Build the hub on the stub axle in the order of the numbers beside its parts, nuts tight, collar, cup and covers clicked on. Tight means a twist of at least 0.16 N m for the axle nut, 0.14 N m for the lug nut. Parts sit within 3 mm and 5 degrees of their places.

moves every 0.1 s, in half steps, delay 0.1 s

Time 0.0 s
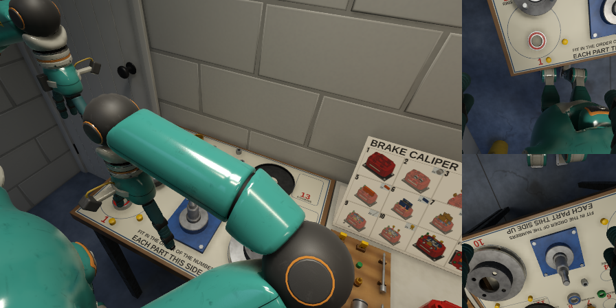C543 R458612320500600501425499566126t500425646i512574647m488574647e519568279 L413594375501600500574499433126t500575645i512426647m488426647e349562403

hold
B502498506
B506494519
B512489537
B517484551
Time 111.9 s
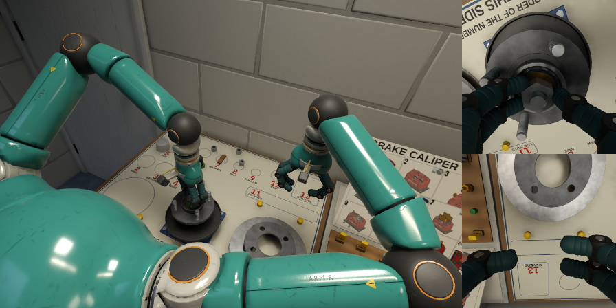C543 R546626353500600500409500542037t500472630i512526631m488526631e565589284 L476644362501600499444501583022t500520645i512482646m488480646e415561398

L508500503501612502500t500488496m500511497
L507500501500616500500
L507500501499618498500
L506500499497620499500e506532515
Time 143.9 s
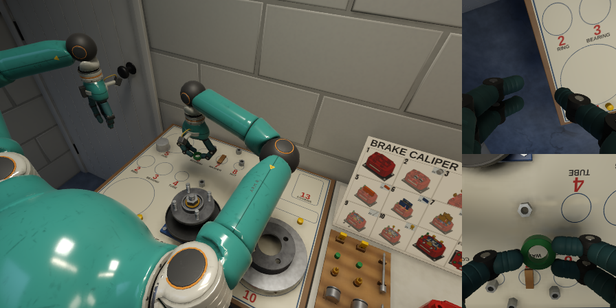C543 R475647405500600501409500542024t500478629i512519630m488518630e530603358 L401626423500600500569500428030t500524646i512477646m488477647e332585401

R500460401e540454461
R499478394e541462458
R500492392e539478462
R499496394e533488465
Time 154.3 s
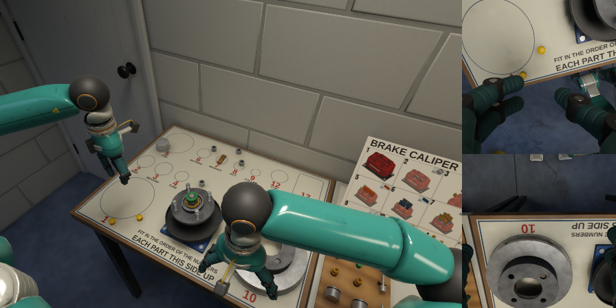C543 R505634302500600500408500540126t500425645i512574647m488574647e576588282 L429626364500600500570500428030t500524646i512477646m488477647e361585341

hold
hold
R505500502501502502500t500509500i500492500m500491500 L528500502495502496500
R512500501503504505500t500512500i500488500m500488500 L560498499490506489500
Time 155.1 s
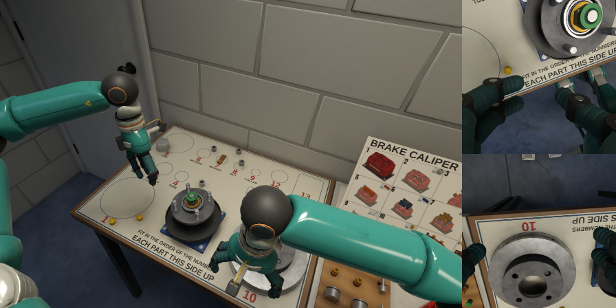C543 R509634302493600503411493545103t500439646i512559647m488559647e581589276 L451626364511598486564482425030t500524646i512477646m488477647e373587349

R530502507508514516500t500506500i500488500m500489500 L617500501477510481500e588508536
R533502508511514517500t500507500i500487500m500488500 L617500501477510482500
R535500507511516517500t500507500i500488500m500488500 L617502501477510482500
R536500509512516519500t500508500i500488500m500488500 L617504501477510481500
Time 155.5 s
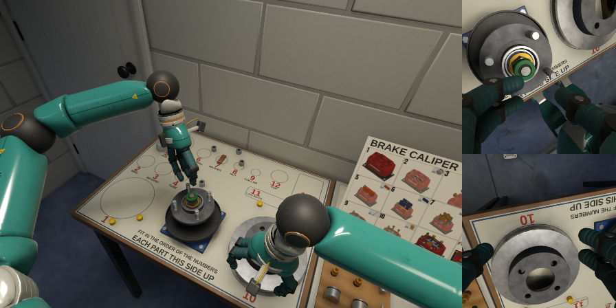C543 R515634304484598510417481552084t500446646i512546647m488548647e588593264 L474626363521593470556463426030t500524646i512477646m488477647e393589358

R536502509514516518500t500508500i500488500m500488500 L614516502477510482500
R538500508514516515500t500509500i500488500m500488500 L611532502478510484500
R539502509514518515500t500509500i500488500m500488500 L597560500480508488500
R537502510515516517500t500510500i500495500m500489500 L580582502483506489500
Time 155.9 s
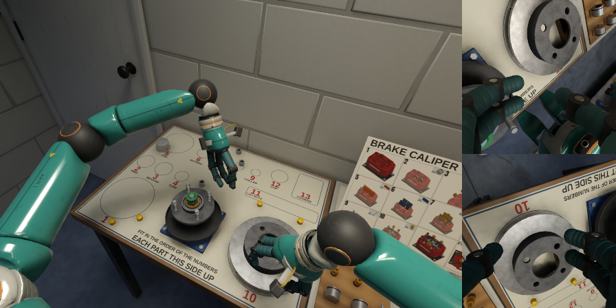C543 R522634306473594522427465559061t500455646i512532647m488534647e595595247 L500629363529583452544444430030t500524646i512477646m488477647e417597361

R536504509514516515500t500512500i500495500m500495500 L562596502488504490500
R535506507514516515500t500512500i500496500m500496500 L547598500492502493500
R533510508514516515500t500512500 L534582501493502495500
R533514508515516512500t500510498i500491498m500490498 L523558502
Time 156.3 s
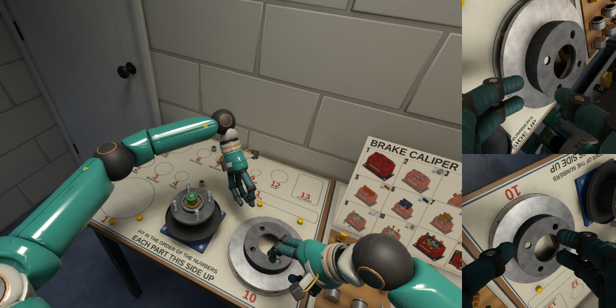C543 R530635308466587536440450563040t500468646i512525647m488525647e596594229 L515649363532575442537434435030t500524646i512477646m488477647e431611360

R532518506515514512500t500503500i500499500m500499500 L510530502499500498500
R530522507514514511500t500501500 L503510501
R528524506514512509500
R525528505513510507500
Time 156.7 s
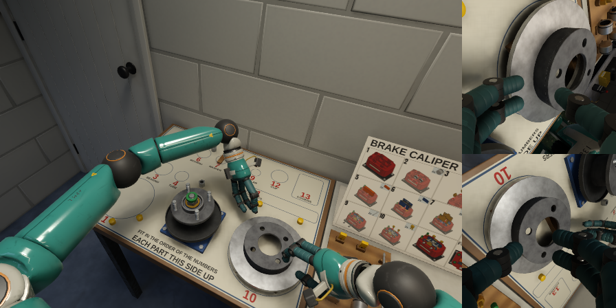C543 R538639311463578551454437563029t500475645i512522646m488521647e593591216 L518658363533573440535432436030t500524646i512477646m488477647e435616359

R521532505511510508500
R518534504510510506500
R515534503506508504500
R512534501506506504500
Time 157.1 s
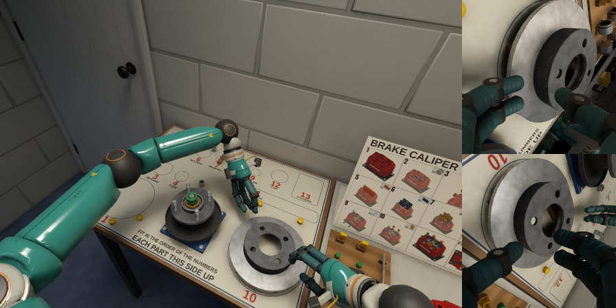C543 R542646312463571560462430560030t500476645i512522646m488522647e591588210 L518658363533573440535432436030t500524646i512477646m488477647e435616359

R510534502
R507532501503504501500
R505528502503504501500
R505524502503502501500
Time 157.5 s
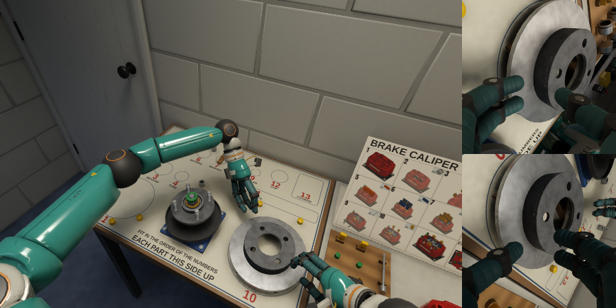C543 R544653312463569563465427559030t500476645i512522647m488522647e592589210 L518657363533573440535432436030t500524646i512477646m488477647e435616359

R505520502
R503518501501502502500
R502514499
R502510499
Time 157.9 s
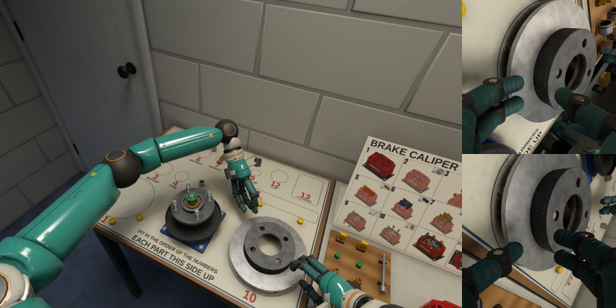C543 R544657313463567564467426559030t500476645i512522647m488522647e592591211 L518657363533573440535432436030t500524646i512477646m488477647e435616359

hold
hold
hold
R494518501502500499500 L495520496e495502503
R487536500 L494540492
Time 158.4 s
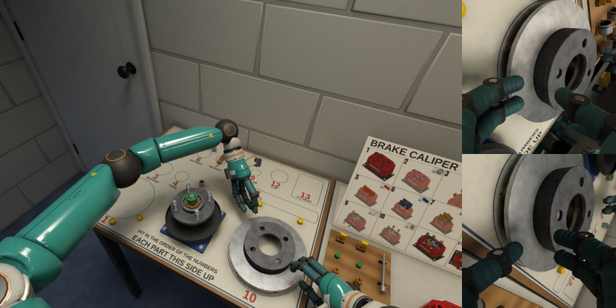C543 R545658312463567564467426559030t500476645i512522647m488522647e593591211 L518657363533573440535432436030t500524646i512477646m488477647e435616359

R489540501 L495544494
R495536503 L498540496
R499536503500502500500 L501536497
R499534503502502499500t500502500i500499500m500499500 L503534496t500499500
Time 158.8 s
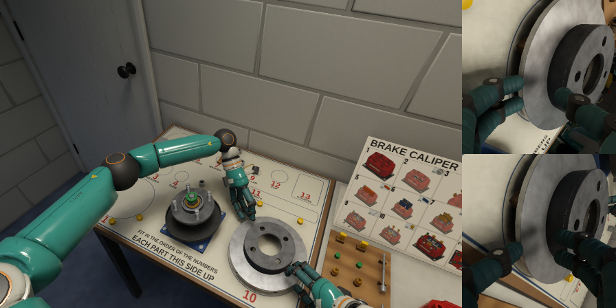C543 R542666313463567565467426558030t500476645i512522647m488522647e595596214 L517666362533573440535432436030t500524646i512477646m488477647e433619359

R497524508505500502500t500505499i500496499m500496499 L505524493t500494498i500504499m500504499
R494512514512500505500t500503500i500497500m500496500 L508516485t500496500i500503500m500503500
R493506517514502506500t500502500m500497500 L509508482t500496499m500503499
R494504514514500509500t500508498i500493498m500492498 L510504484t500490497i500507498m500508498
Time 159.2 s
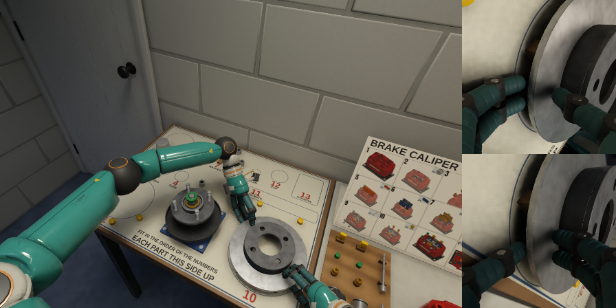C543 R542671315462563568469422555023t500480644i512520646m488520646e596602216 L518672360533573440535432436024t500520645i512480646m488480646e434622358

Rt500515494i500487496m500486495 Lt500498500i500501500m500502500
R497502504503500501500t500517493i500487496m500485495 L503502496t500499500i500502500m500502500
Rt500495502i500503502m500503501 Lt500506502i500498501m500498501
Rt500498502i500502502m500501501 Lt500505502i500502501m500502501
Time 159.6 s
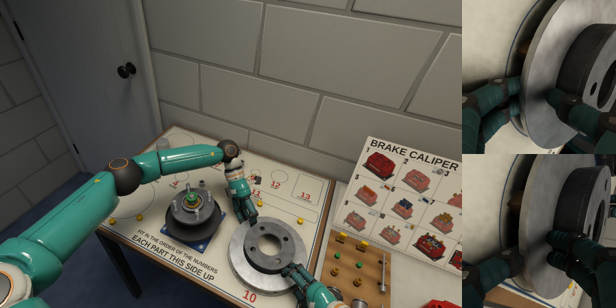C543 R540671316459557572472418549012t500486643i512515645m488515645e596604216 L519672358533573440535432436016t500515643i512482646m488483646e434623358

Rt500506498i500496499m500495498 Li500503501m500503501
Rt500509497i500495499m500493498 Lt500504502i500504500m500504500
R499502503t500504499i500498500m500497499 Li500505500m500505500
Rt500503499i500497500m500497500 Li500505500m500506500
Rt500504498i500496499m500496499 Lt500499500i500503499m500503499
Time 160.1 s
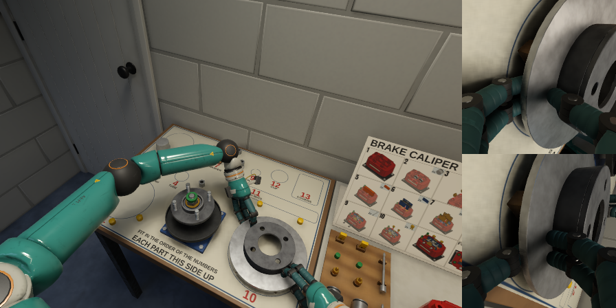C543 R540671316459557572472418549013t500485644i512515645m488515646e596604216 L519672358533573440535432436014t500517644i512486647m488486647e434623358

Rt500506498 Lt500491497i500508496m500508496
Rt500507497m500495498 Lt500484493i500513493m500513493
Ri500495498m500494498 Lt500482492i500515493m500516493
Rt500508497i500494498m500493498 Li500515494
Ri500493498
Rt500509496m500492497
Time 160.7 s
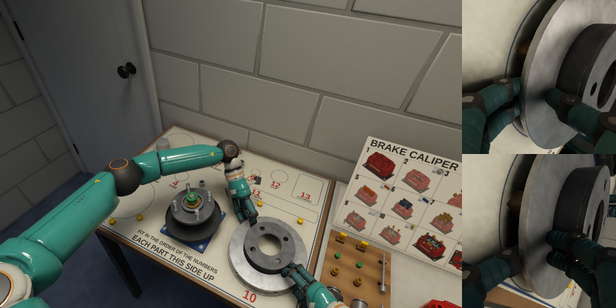C543 R540671316459556572472417549012t500485644i512515645m488515646e596604216 L519672358533573440535431436011t500514643i512487646m488487646e434623358

Lt500484493
R501500502t500511496i500492498m500491497 L501498497
R500486504497496499500t500512495i500491497m500490496 L499484494501496502500
R499468507497492499500t500513495i500489497m500489496 L496466493501494502500
R488446513t500516493e496464509 L487444497t500487494i500517492m500518492
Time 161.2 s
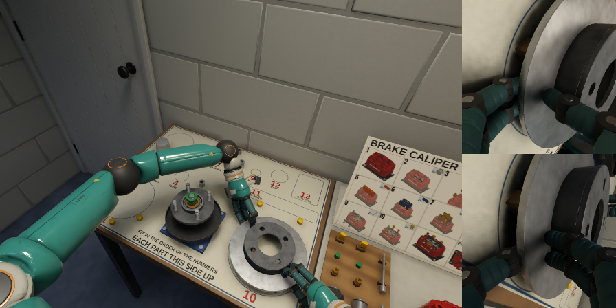C543 R541670317458557570471418550011t500483645i512512644m488512645e596603216 L519672357534573440537431437009t500511642i512485647m488485647e433623359

R473428514t500519492i500494498m500493498 L478428505502498499500t500490495i500520491m500521490
R465422516502498499500t500520491 L470418511
R464424518t500521491i500494498 L471418513
R463424519t500521490i500493497 L471422513
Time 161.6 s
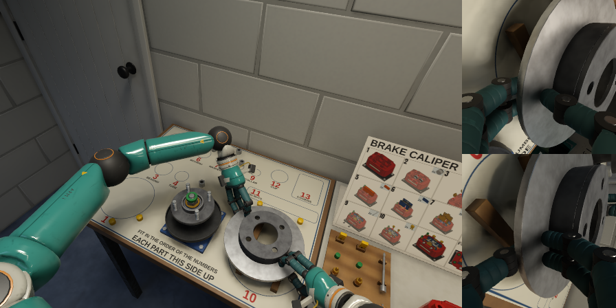C543 R536657320457557570470418548011t500482645i512510644m488510644e595598217 L513658359535573441538431438008t500509642i512484647m488484647e426617361

R462424517 L470426511t500491497
R459424516 L468424512
R455428518t500521490 L463426512
R449438524500500500500 L458436515
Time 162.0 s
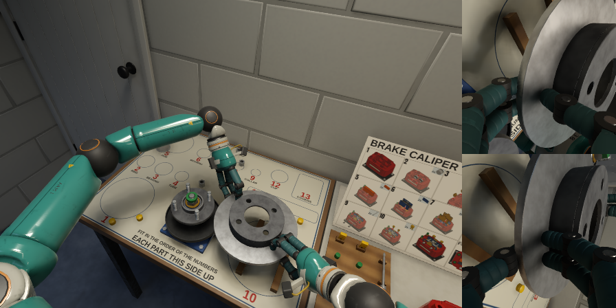C543 R529644323457557570470418548011t500482645i512510644m488510644e596596221 L506645363535572441538431438008t500509642i512484647m488484647e421610362

R442446527 L452446520
R435458531 L444460522e462476501
R429470532e496520597 L440470524e456480498
R429480532 L439482525e458488497
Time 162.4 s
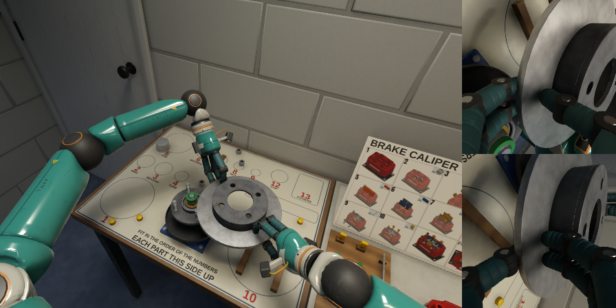C543 R517636329457557570471418549011t500482645i512510644m488510644e597600234 L494637369535572441538431438008t500509642i512484647m488484647e413606362

R429484532 L439484525t500493497i500522490m500523489e461492498
R429490532 L439490525e460494496
R428488535 L439488525e464492496
R428486535 L439486525e466492495
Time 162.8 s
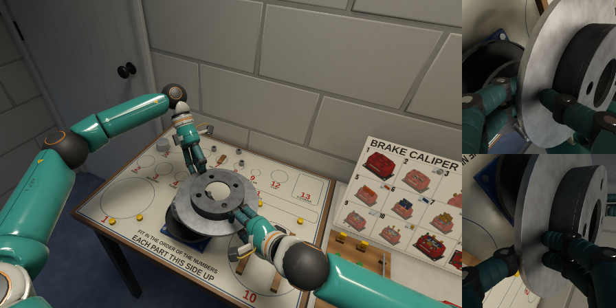C543 R503635335457557570471418549011t500482645i512510644m488510644e594606255 L480636375535572441538431439008t500509642i512484647m488484647e404605362

R429488532 L439488525e468492494
R438490527 L449490519e475494495
R451486523 L463486515e481492494
R471488513 L479488504e489494497
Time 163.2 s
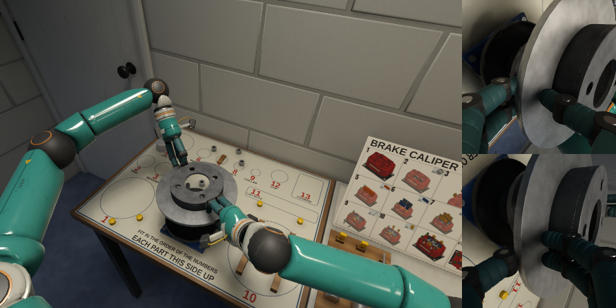C543 R490635341457557570471418549011t500482645i512510644m488510644e586610273 L467636382535572441538431439008t500509642i512484647m488484647e397605361

Rt500522490i500494498m500495499 Lt500494498e494492496
hold
hold
R493502504 L502504495
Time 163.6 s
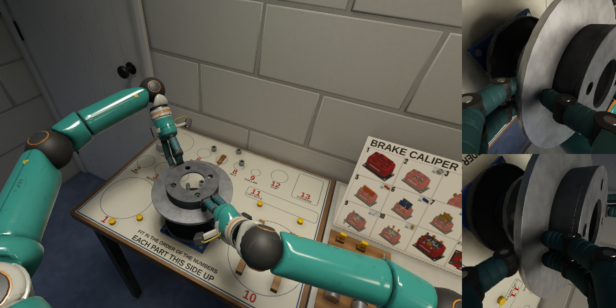C543 R488636342457557570471418549011t500482645i512510644m488510644e583610277 L465636382535572441538431438008t500509642i512484647m488484647e396604361

R488522504 L498522492
R490536503 L498536492
R495538503 L503538492t500489495i500519492m500519492
R496536502 L505534493
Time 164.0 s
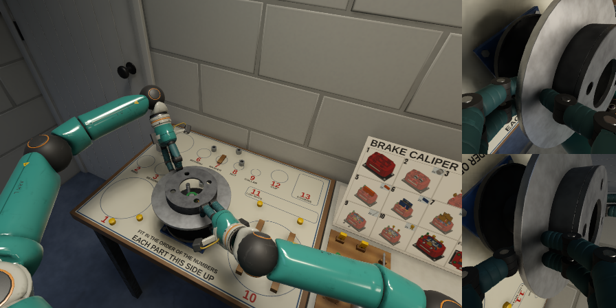C543 R487643342456557570471418548011t500482645i512510644m488510644e583615278 L464644382535572441538431439008t500509642i512484647m488484647e394607361

R496528502 L505528493
R496518502 L506518495
R496510502 L504508495
L504500494
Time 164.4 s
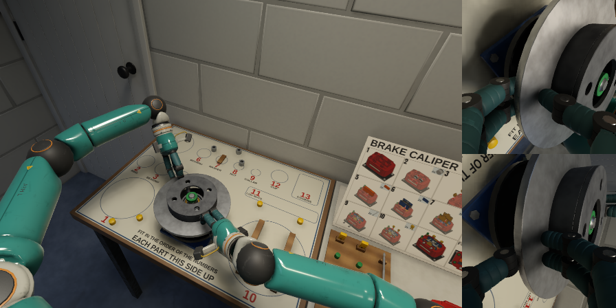C543 R487650342456556570471417548011t500483645i512510644m488510645e583622277 L464651382535572441538431438008t500508642i512483647m488483647e394611361

L504500494503500501500
R496500505 L504500495
hold
Rt500521489
R496494505 L504494495
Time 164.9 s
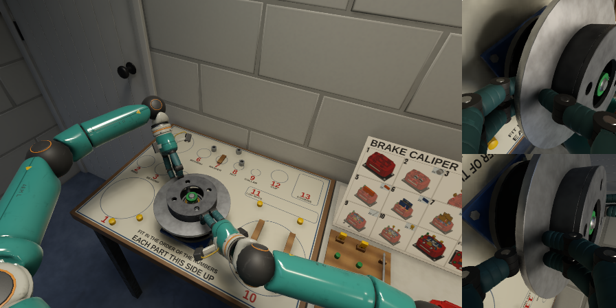C543 R487650342456555571471417547010t500484644i512511644m488511645e583623276 L464651382536572441538431438008t500508641i512483647m488483647e393611361

R496490505 L504490495
R496486502498500496500 L505486493
R496484500 L504484491
Lt500491496m500521492
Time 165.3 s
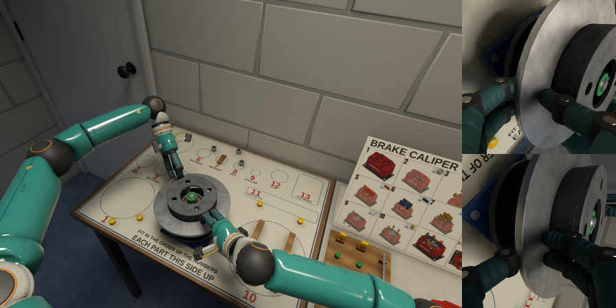C543 R487650342457556570471417548010t500483644i512511644m488511645e583622277 L464651382535573441538431438008t500508641i512483647m488482647e393611361

R496488500 L503486492
R496492500 L504492494
R496496502 L504496494
R496498502 L504496495
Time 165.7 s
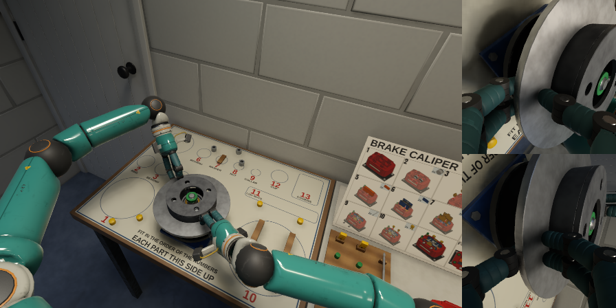C543 R487650341457556570471417548010t500483644i512510644m488511645e583622277 L464651381535573441538431438008t500508641i512482647m488482648e393611360

R496500502 L504500495
R497500504
R496494505
L504486494
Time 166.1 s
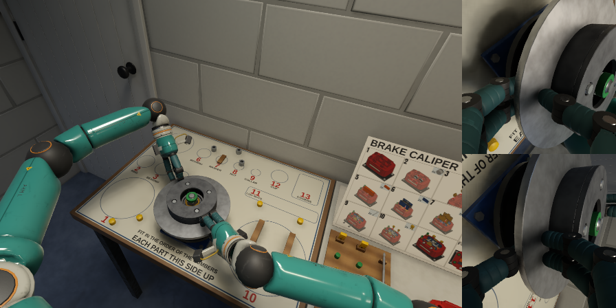C543 R487652341457556570471417548011t500483644i512510644m488510645e583624276 L464652381535573441538431438008t500508641i512483647m488482648e393612360

Rt500523489i500495499m500495499
hold
R497492504 L504490495
R497504504 L504502495
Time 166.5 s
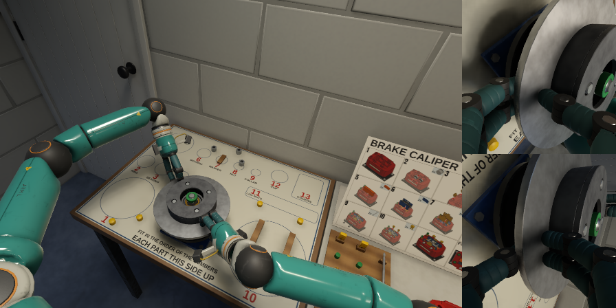C543 R487651341457556570471417548011t500483644i512510644m488511645e583624277 L464652381535573441538431438008t500508641i512482647m488482648e393612360

R497516504 L504516494
R496522502 L504522494t500492496i500521491m500522490
R497520504 L504518495
R497516504e496502506 L504514495
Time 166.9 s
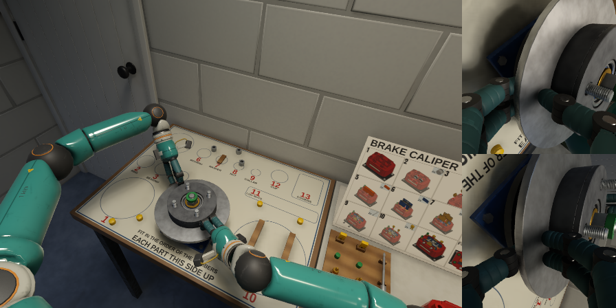C543 R487656341457556570471417548011t500483644i512511644m488511645e582628276 L463657381535573441538431438008t500508641i512482647m488482648e392614360

R496510502 L504508495e500500500
R496504502 L504502495e500496500
Ri500492498m500493498 Le500496500
hold
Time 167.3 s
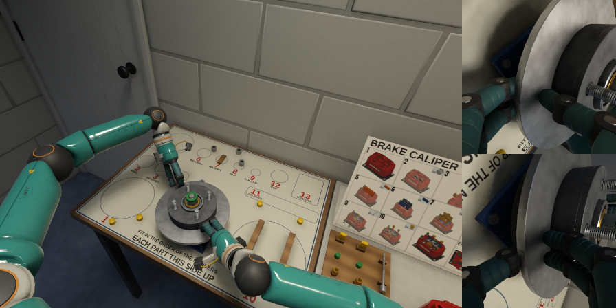C543 R487659341456555571471417547010t500485644i512512645m488512645e583630275 L463660381536572441538431438008t500508641i512483647m488483647e393615360

Li500520492m500520492
Rt500516492i500493498m500494498 L505508493t500493497i500515494m500515494
R499502503t500506498i500498500m500498500 L504508495t500498499i500505498m500505498
R500502500t500499500i500501500m500501500 L504506498t500501500i500499500m500499500
R499502498t500498500i500502500m500502500 L502506499t500502500i500498500m500498500
R501502497t500497500i500503500m500504500 L501506502t500503501i500497500m500497500
